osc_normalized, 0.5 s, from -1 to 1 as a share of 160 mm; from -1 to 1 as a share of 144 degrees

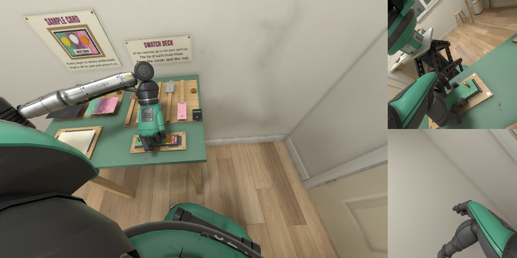R 502 -129 1255, 63 78 -4, 78 -62 11, 96, tips 15 -12 123, 21 106 124, 4 106 125, -13 107 122, -28 104 102. L 308 280 825, 0 2 -100, 91 42 1, 24, tips 16 -20 107, 16 -74 108, 6 -44 73, -10 -41 63, -22 -40 57. Base. Head 23 47. Camera 144 31 1244, 50 26 -82, 38 -92 -7

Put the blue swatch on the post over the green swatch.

[0.000, 0.000, 0.000, 0.000, 0.000, 0.000, -1.00, 0.000, 0.000, 0.000, 0.000, 0.000, 0.000, 0.000, 0.000, 0.000, 0.000, 0.000, 0.000, 0.000, 0.000, 0.000, 0.155, 0.087, 0.233, 0.001, -0.001, 0.087, 0.49, 0.000, 0.000, 0.000, 0.002, -0.001, -0.006, 0.000, 0.000, 0.000, 0.000, 0.001, 0.016, 0.005, 0.001, 0.009, 0.000, 0.000, 0.000, 0.000, 0.000]
